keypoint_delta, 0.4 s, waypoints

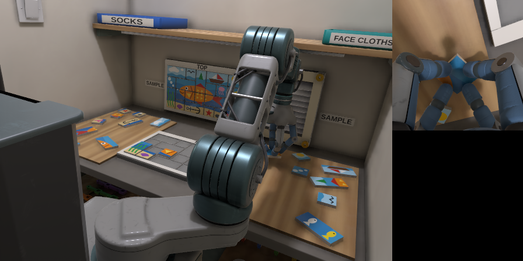R 281 395 864, 1 100 0, 7 0 100, 28, tips 0 -24 155, 23 0 155, 0 23 155, -23 0 155. Base. Camera 455, 2 37 93, 100 -6 0

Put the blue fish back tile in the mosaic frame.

R424499500481500522517500477t500510496i483500492m500484492r517500492 B500500500
